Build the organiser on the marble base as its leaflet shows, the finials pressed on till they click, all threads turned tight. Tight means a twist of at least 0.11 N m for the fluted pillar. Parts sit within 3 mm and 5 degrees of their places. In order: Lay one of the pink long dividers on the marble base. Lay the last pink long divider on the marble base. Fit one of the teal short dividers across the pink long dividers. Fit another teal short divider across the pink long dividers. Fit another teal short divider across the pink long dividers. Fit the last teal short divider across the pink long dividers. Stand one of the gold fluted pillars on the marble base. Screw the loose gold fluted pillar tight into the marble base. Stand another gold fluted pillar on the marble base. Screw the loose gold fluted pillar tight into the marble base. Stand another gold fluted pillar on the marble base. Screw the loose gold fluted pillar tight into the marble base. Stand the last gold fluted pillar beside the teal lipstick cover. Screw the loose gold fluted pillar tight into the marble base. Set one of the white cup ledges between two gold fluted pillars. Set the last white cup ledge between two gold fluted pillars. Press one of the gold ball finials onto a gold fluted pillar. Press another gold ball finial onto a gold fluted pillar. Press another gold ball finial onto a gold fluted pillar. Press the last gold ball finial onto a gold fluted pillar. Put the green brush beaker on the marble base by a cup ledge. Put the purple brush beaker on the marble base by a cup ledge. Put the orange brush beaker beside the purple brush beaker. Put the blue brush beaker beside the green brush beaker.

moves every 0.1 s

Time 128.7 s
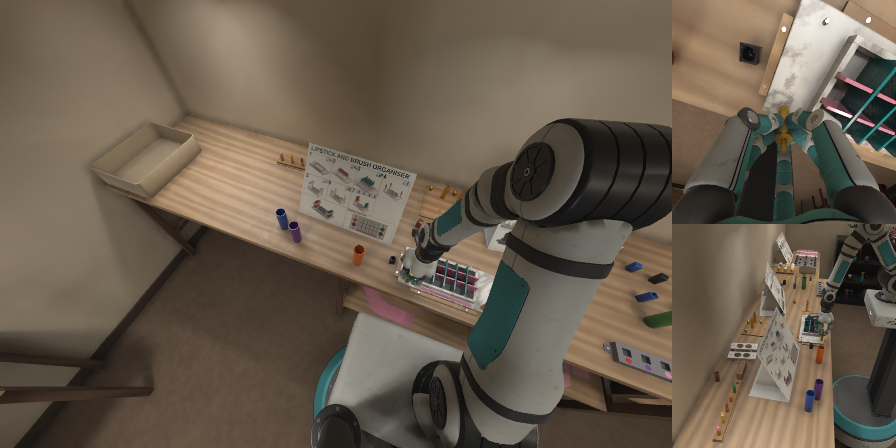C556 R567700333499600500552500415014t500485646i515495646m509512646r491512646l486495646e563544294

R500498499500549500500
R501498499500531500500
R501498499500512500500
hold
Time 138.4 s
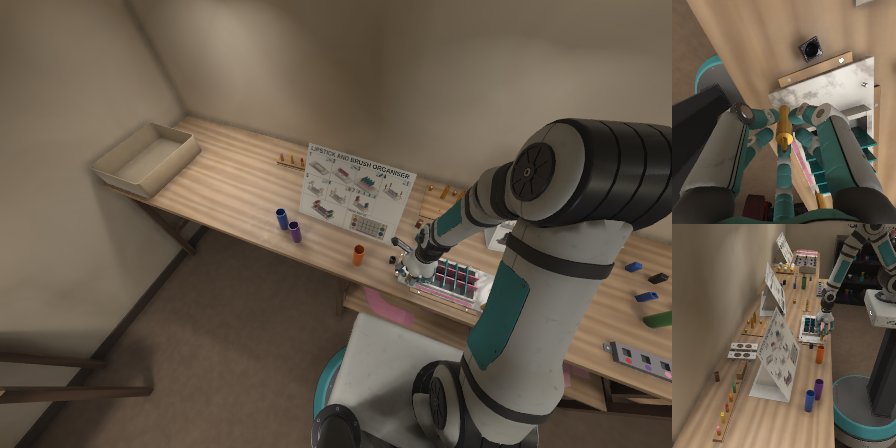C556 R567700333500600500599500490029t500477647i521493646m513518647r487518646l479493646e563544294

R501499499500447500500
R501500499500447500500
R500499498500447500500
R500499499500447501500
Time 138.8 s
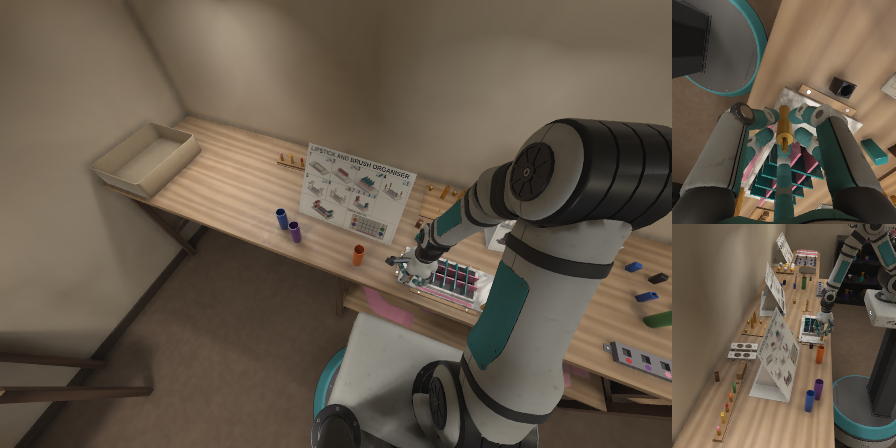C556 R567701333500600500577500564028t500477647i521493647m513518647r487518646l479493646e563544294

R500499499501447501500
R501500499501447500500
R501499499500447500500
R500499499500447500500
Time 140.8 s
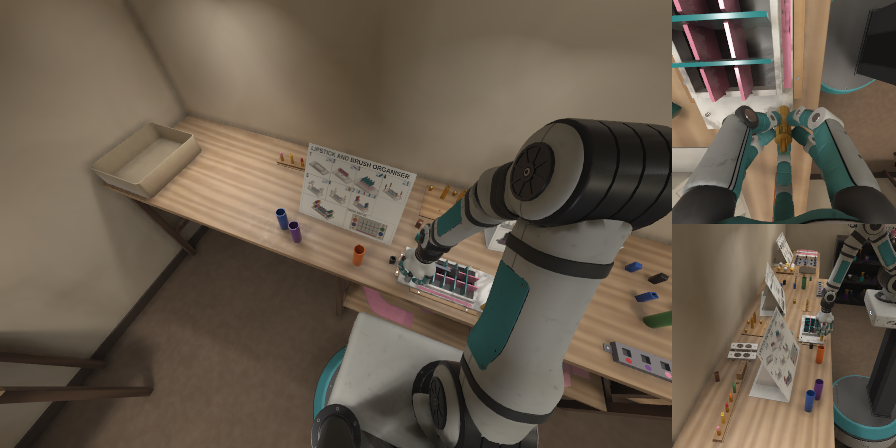C556 R567701332500600500402500479019t500482647i517495647m510514647r490515647l482494647e563544294

R501500499500502500500t500505500i494502499m496495499r504495499l506502499
R500499499500505500500t500505500i495501500m498497500r501499500l506502500
R500499499500511500500t500503498i496501498m497496497r503495497l505502497
R501500499500527500500t500509494i487504491m491488491r508487491l514504491
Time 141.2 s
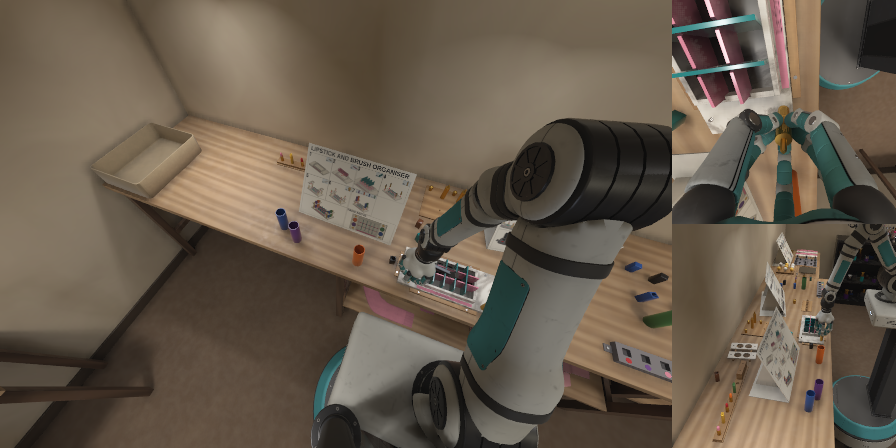C556 R567701333500600500400500493016t500484647i514495647m510512647r491514647l484495647e563544294

R501500499500542500500t500515490i479507485m485482485r513480485l522507485
R501499499500549500500t500517490i477508484m484480484r514479484l523507484
R501498499500551500500t500516490i478508485
R501498499500552500500m485481484
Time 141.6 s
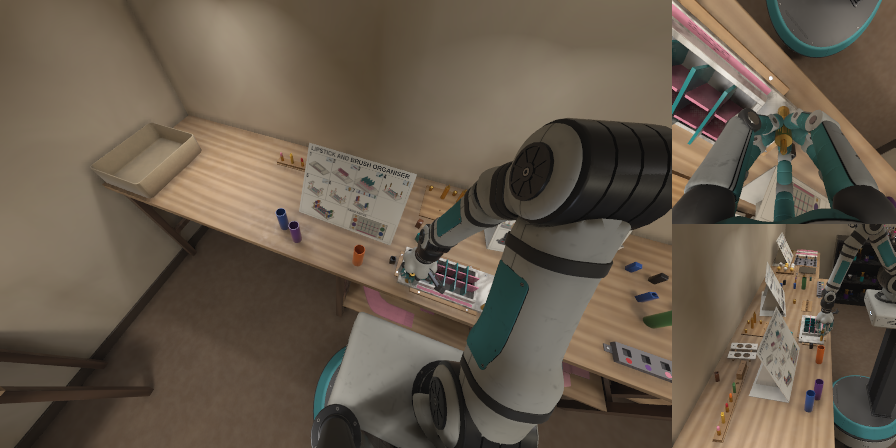C556 R567701333500600500421500561013t500485646i513496646m509511647r492513646l485495646e563544294

R501498499500552500500
R501498499500551500500m484481484r513479484
R501498499500551500500
R501498499500551500500
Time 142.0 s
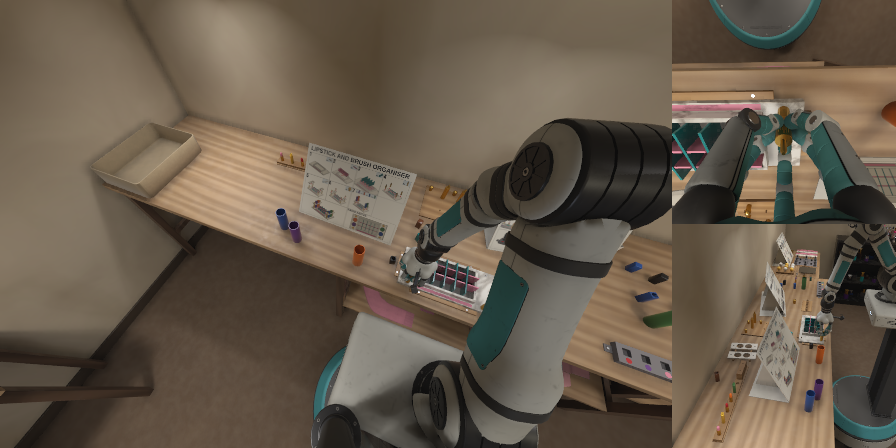C556 R567701333500600500486500599013t500485646i513496646m509511647r492513646l485495646e563544294

R501498499500552500500
R501498499500552500500
R501498498500551500500
R501498498500551501500
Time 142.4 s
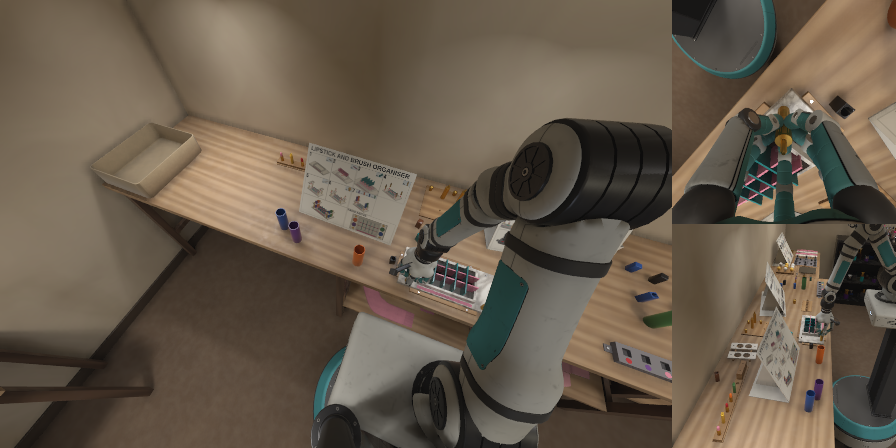C556 R567701333500600500559500581013t500485646i513496646m509511647r492513646l485495646e563544294

R501498498500551501500
R501498498499551500500
R501498498499552500500
R501498498500552500500
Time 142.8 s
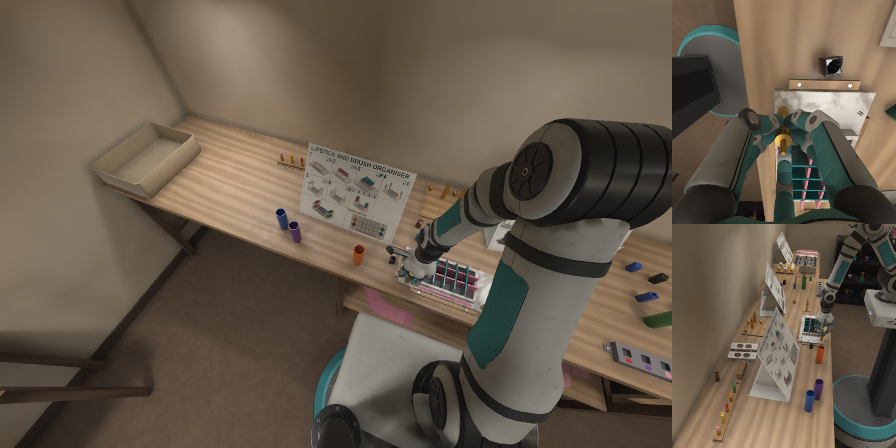C556 R567701333500600500599500517013t500485646i513495646m509511646r492513646l485495646e563544294

R501498498500551500500
R501498498500551500500i479509484r512479484
R501498498500552500500i479511485m482483484r511478485l522505486
R501498498500552500500
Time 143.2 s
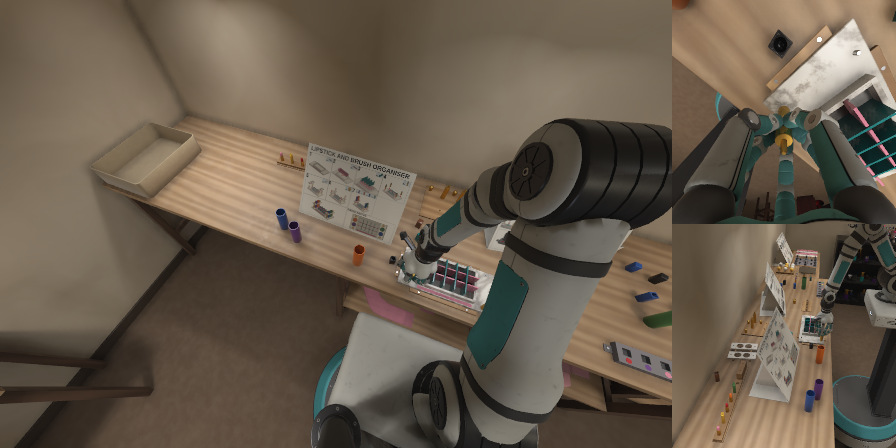C556 R567701333500600500583500444013t500485646i513493646m512509646r495514646l485499646e563544294

R501498498500552500500i480514484m479485483r508477485l523501486
R500498498500549500500r506476485l524498486
R500497498500533500500i482518485m477489484r503475485l524493486
Rt501515491i484520486m475491485r500474486l525489486
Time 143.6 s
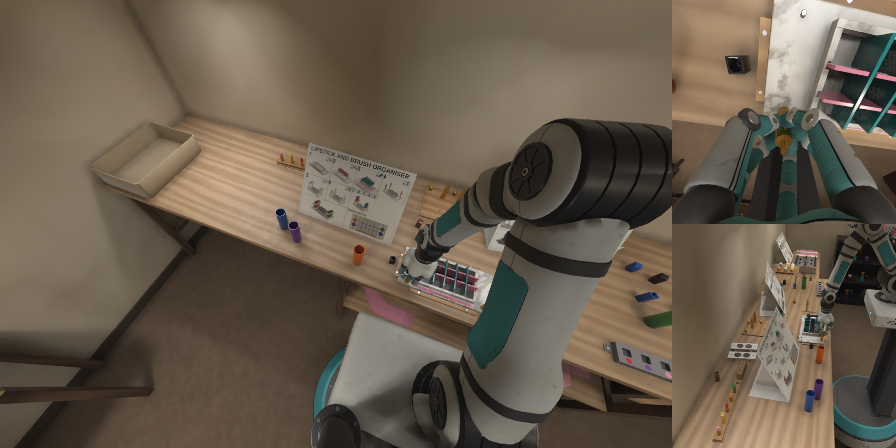C556 R567701333500600500540500408013t500485646i510490645m514505645r500515645l485503645e563544294

Rt501515491i485522486m474493486r498473486l525487486
Rt501516491m473493486r497472486l526485486
R501497498500502500500t501513493i487518489m478494489r498477489l522488489
R501497498500508500500t500505497i494506496m493497496r499491496l508498496
R500497498499515500500t500500499i500500499m500501500r500501500l500501500
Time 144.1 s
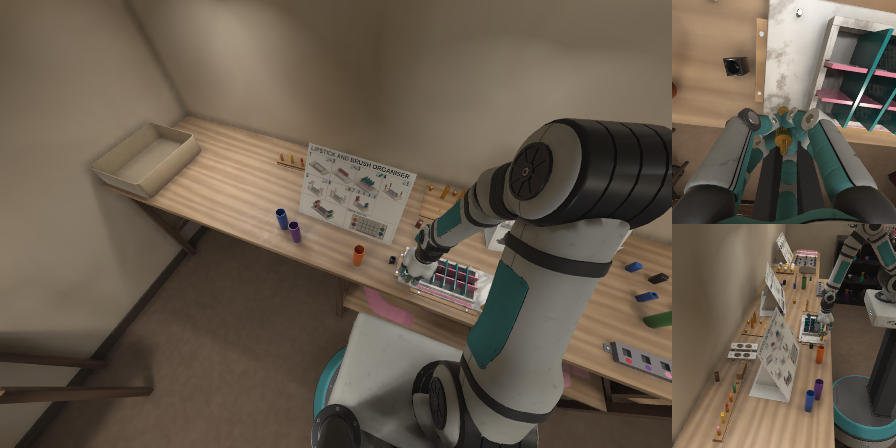C556 R567701333500600501536501407014t500485646i511490645m514505645r500515645l484503645e563544294

R500497498499519500500i501500500m500501500l500499500
R500496498500519500500t500500499m500502500r499500500l500498500
R500488498500512500500r498500500l500498500
R501478499t500498499i501500499m500503499r497502499l498498499
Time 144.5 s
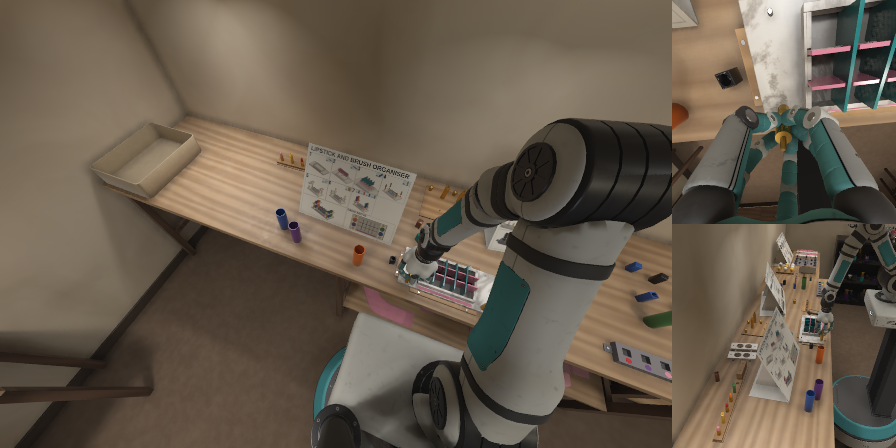C556 R567699332500600500513500401018t500482646i513489646m515506645r499517645l483502646e563543292

R501473499t500494500i507500500m502509500r493505501l494495500
R500475499t500491500i511501500m502512501r490504501l492492500
R500484499t500495501i509502501m501510502r491503502l495493501
Ri505502501m499506501r493501501l498495501
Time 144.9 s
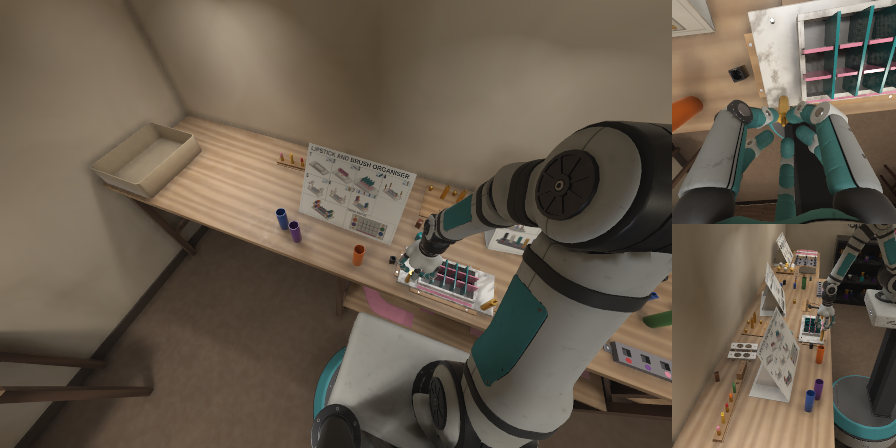C556 R567690333500600500512500401031t500475646i522490646m516517646r490520646l476495646e562538284

R501499499
Rr498500500
hold
Rm500501500
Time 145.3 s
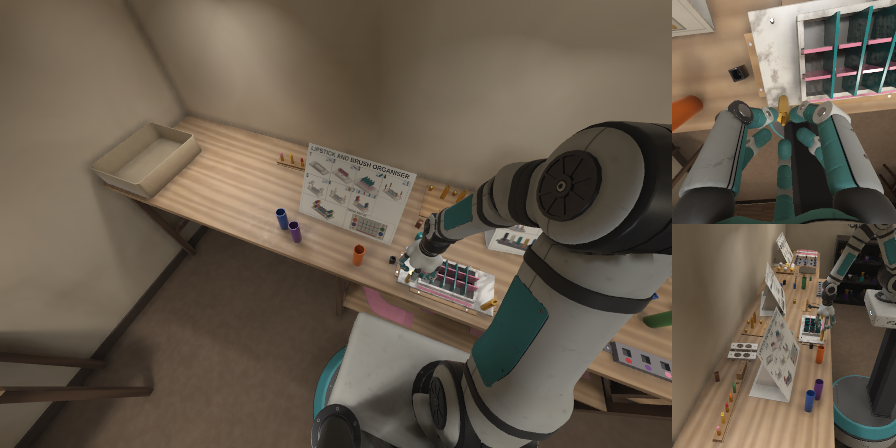C556 R567689333500600500512500401033t500475647i524492647m515519646r486521646l476493646e562538284

R502498500501498500500i500501500r499500500
R506496501501492500500
R514494504500483500500
R523493508500473500500
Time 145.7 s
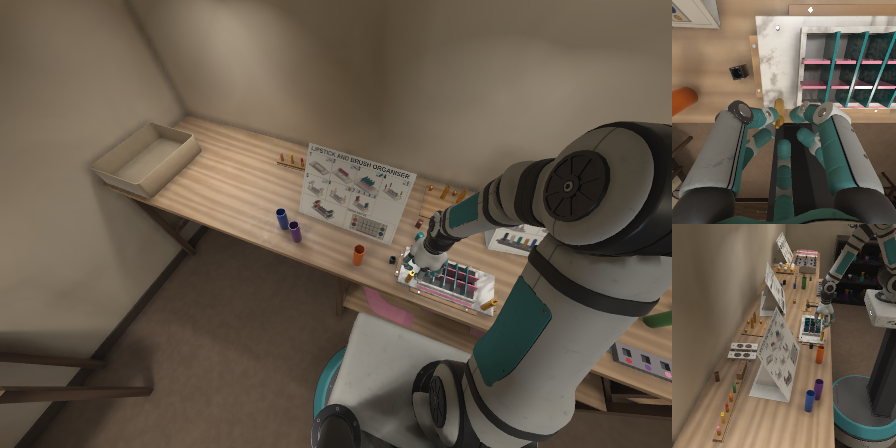C556 R570688334500600500525500403034t500475647i524492647m515520646r485521646l476493646e563537283

R530494511500466500500
R535496512500461500500
R537497513500458500500
R537497513500457500500
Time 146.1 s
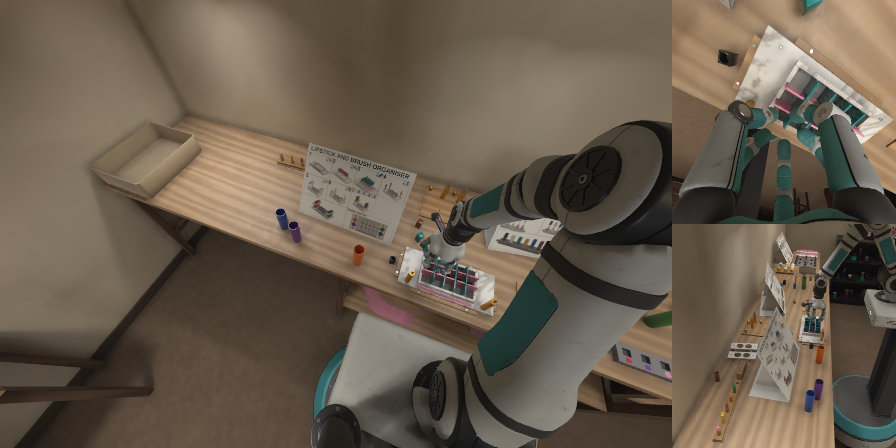C556 R586686340499600500578500438034t500475647i524492647m515520646r485521646l476493646e569539285

R537498513501457500500
R538498513501457500500
R537498513500456500500
R537498514500456499500
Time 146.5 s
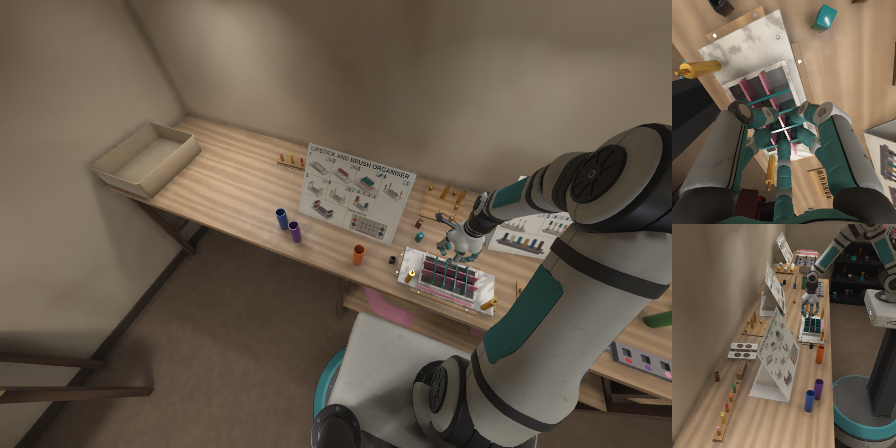C556 R602686347499600500600501498034t500475647i524492647m515520646r485521646l476493646e576543289

R537498514501457499500
R537498513501457500500
R537498513500457500500
R537498513500457499500
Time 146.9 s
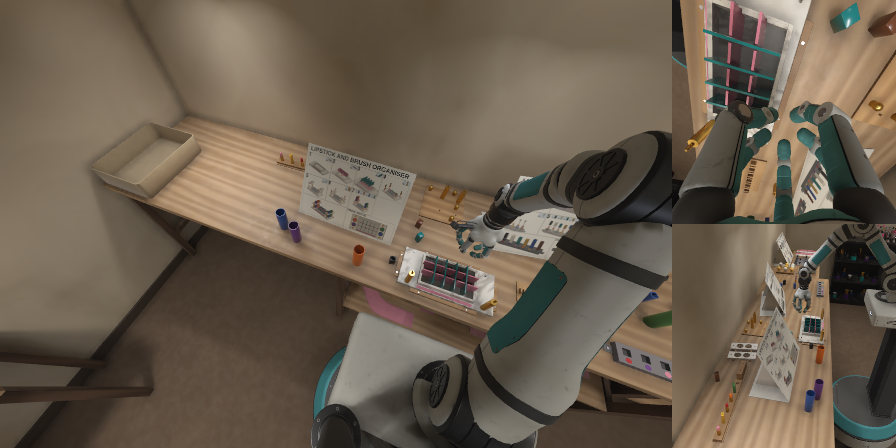C556 R618685353499600500581501558034t500475647i524492647m515520646r485521646l476493646e583547292

R535498513501460499500
R530498511501465500500
R523498508500473500500
R514498505500482500500
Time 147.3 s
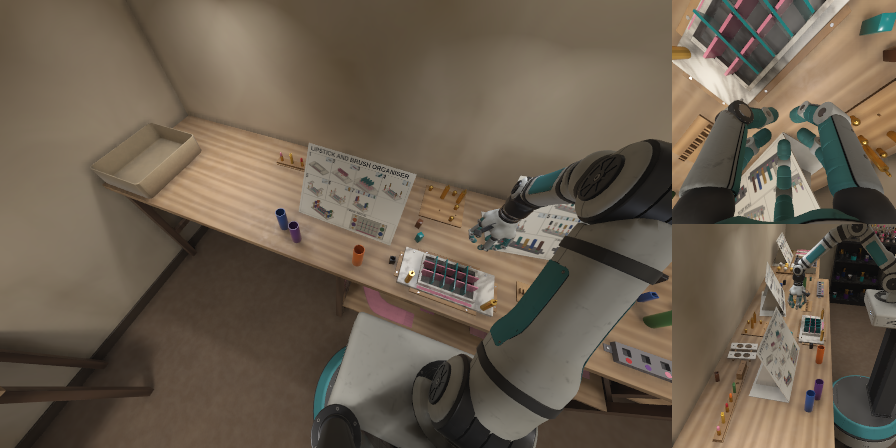C556 R630685358499600500546501589034t500475647i524492647m515520646r485521646l476493646e589552295

R507498502500491499500
R503499500500497499500
hold
hold
R500499499501500500500
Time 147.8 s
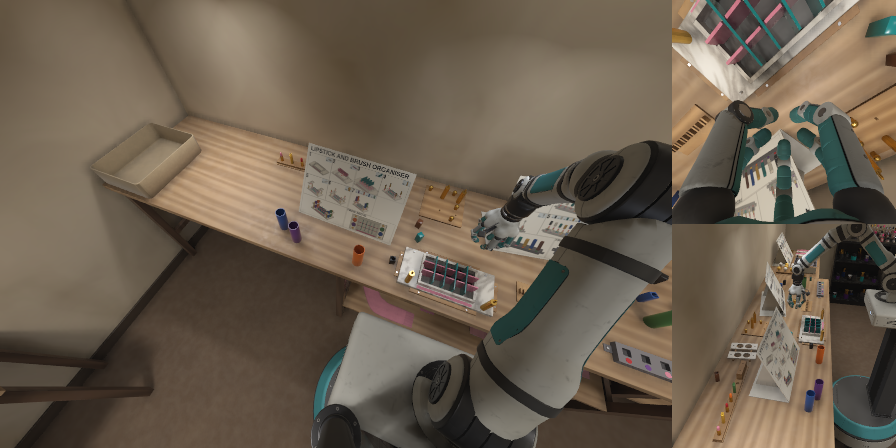C556 R631685358500600499541501591034t500475647i524492647m515520646r485521646l476493646e590553296

hold
hold
B502501500
B510506500
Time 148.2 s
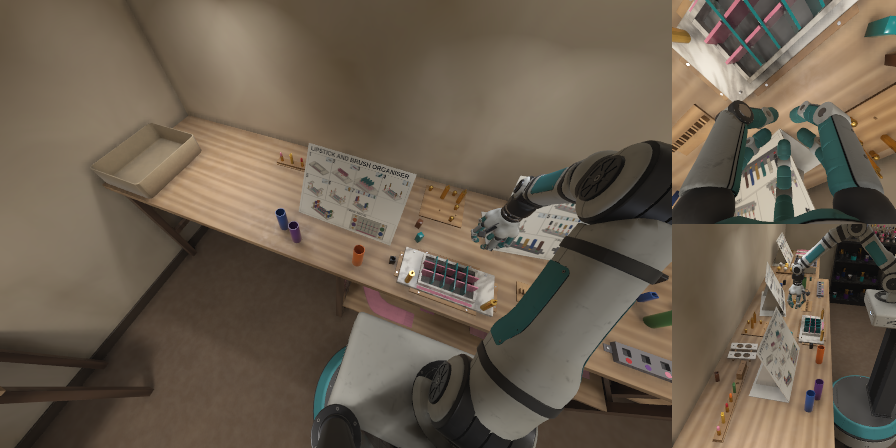C556 R631685358500600500541500591034t500475647i524492647m515520646r485521646l476493646e590553296

B521514500
B532521500
B538524500
B540525500
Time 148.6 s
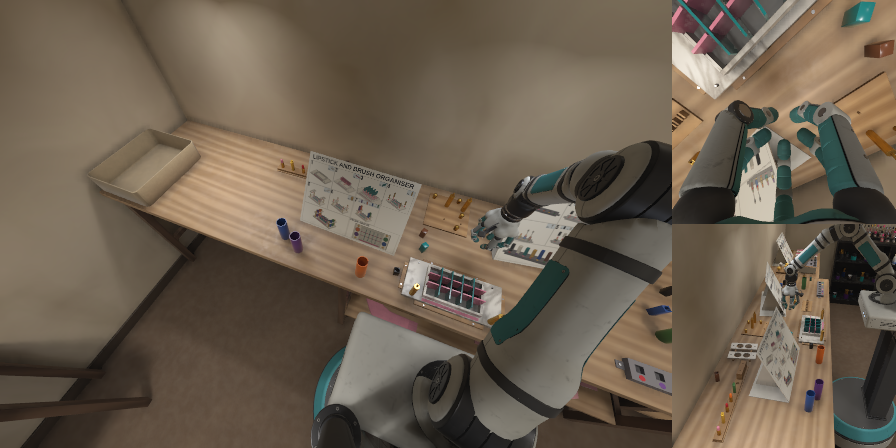C556 R631685358500600500541500591034t500475647i524492647m515520646r485521646l476493646e590553296

B538524500
B532521500
B522514500
B511507500
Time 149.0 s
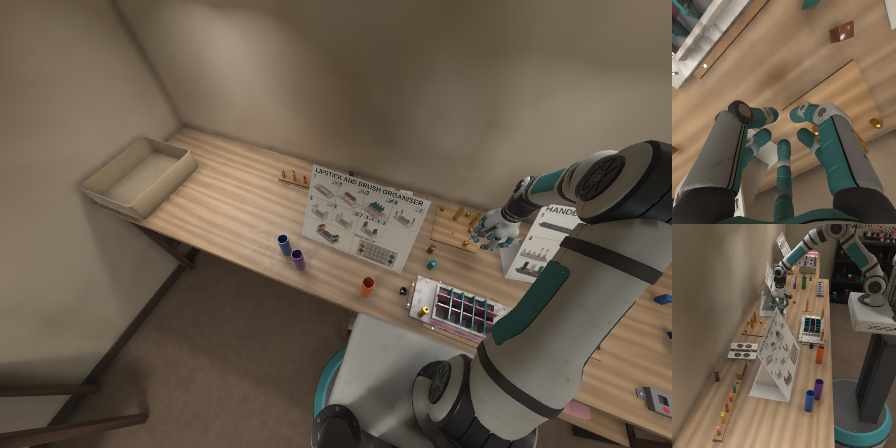C556 R631685357500600500541500591034t500475647i524492647m515520646r485521646l476493646e590552294

hold
hold
hold
hold
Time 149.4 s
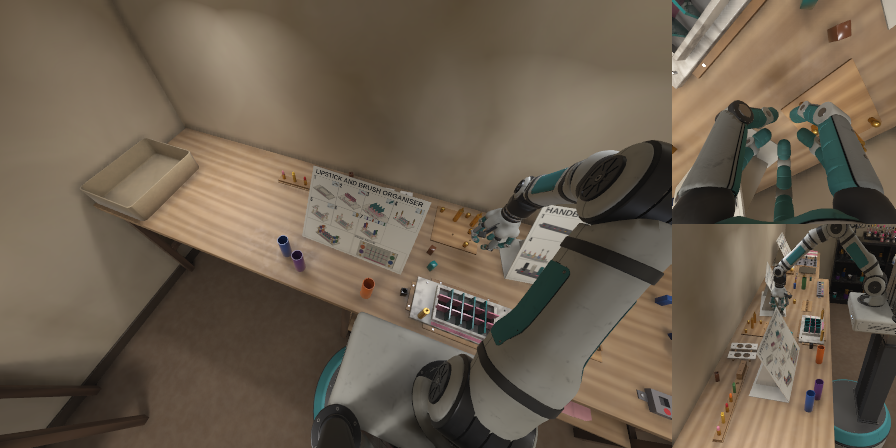C556 R631685358500600500541500591034t500475647i524492647m515520646r485521646l476493646e590553296

R504498510
R509494520
R516491535
R521489546
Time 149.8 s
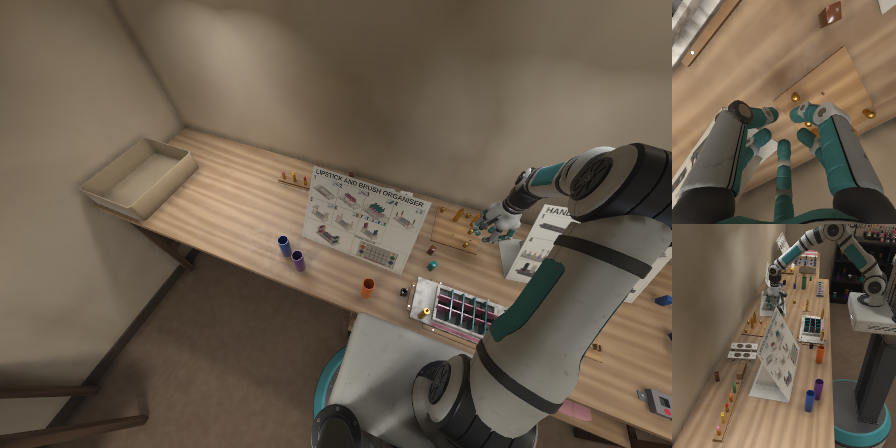C556 R635683367500600500541500591034t500475647i524492647m515520646r485521646l476493646e592557299

R524489552500501500500
R523491552
R520498545
R515505535
